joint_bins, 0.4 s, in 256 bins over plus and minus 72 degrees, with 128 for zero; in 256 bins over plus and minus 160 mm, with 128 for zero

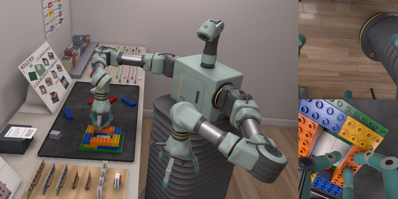R joints 90 48 -92 117 -123 101 -18, 443 -206 60, 5 6 -100, -56 -82 -8, 24, tips 0 -22 147, 16 9 143, -16 9 143. L joints 92 57 -77 129 -124 125 -61, 371 258 133, 0 0 -100, 0 -100 0, 142, tips 0 82 147, 71 -41 147, -71 -41 147. Torso joints 257. Base. Camera 926 828 843, -52 -71 -48, -83 55 8

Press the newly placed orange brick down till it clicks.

134 128 130 128 132 133 126 65 128 128 128 131 130 130 126 130 130 128 128 128 128 128 128 128 255 128 128 128 128 128 128 128 128 128 128 128 128 128
